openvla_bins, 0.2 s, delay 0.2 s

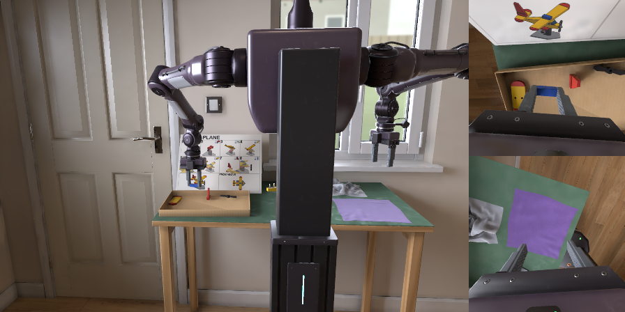R 581 21 1277, 1 98 21, 27 20 -94, 76. L -184 126 1484, 1 98 22, 98 3 -21, 37. Base. Camera 514, -1 -98 -21

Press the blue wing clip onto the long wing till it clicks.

128 128 128 128 128 128 177 171 113 115 128 116 125 3 128 128 128
